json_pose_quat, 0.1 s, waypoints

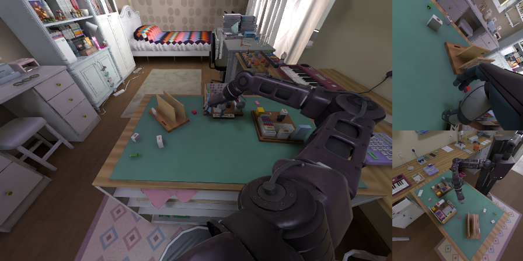R 420 -410 94, 10 -12 -99, 79 62 0, 46, tips 13 10 104, 20 69 105, 5 69 105, -9 33 55, -18 33 50. Base. Head -38 46. Camera 103 -64 470, 55 -42 -72, -62 -79 -1
{"arm": {"position": [0.420, -0.410, 0.094], "rotation": [0.069, 0.435, 0.897, -0.033], "gripper": 0.046, "thumb": [0.013, 0.010, 0.104], "index": [0.020, 0.069, 0.105], "middle": [0.005, 0.069, 0.105], "ring": [-0.009, 0.033, 0.055], "little": [-0.018, 0.033, 0.050]}, "base": [0.000, 0.000, 0.000], "head": [-0.665, 0.804]}

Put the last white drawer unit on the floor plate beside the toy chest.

{"arm": {"position": [0.449, -0.354, 0.094], "rotation": [0.086, 0.324, 0.942, -0.028], "gripper": 0.045, "ring": [-0.009, 0.034, 0.054], "little": [-0.018, 0.033, 0.051]}, "head": [-0.661, 0.804]}
